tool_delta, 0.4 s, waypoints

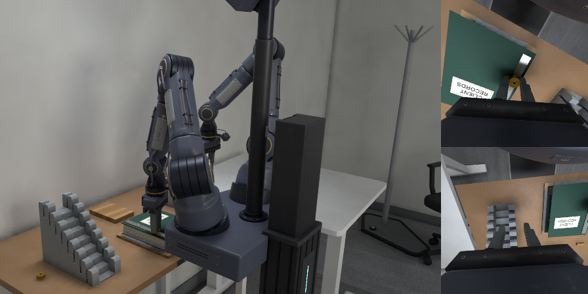R -32 535 1596, 0 100 0, -57 0 -82, 40. L -193 666 1346, 0 100 0, -24 0 -97, 23. Base. Camera 746, 1 27 96, 100 -4 0

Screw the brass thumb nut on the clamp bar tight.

R500500500 L500500499500500604477 B500500500
